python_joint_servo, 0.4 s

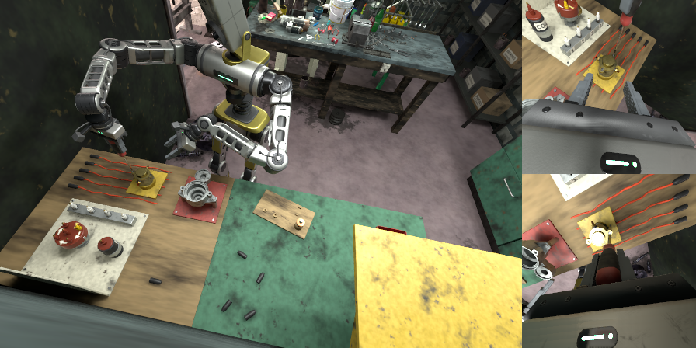R joints 106 31 -101 69 -76 92 30, 547 -197 252, 0 0 -100, 14 -99 0, 29. L joints 64 26 -71 120 -141 66 42, 443 -59 217, 53 -58 -61, -74 -67 0, 56. Torso joints 476. Base. Camera 835 490 996, -52 -19 -83, -47 88 9
right.servo_j([1.843, 0.534, -1.769, 1.208, -1.328, 1.602, 0.516])
right.gripper.move(0.029)
left.servo_j([1.121, 0.462, -1.238, 2.100, -2.454, 1.158, 0.730])
left.gripper.move(0.056)
torso.move(0.476)
base.move(0.000, 0.000, 0.000)

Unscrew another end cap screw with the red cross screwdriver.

right.servo_j([1.838, 0.536, -1.776, 1.221, -1.336, 1.587, 0.588])
right.gripper.move(0.019)
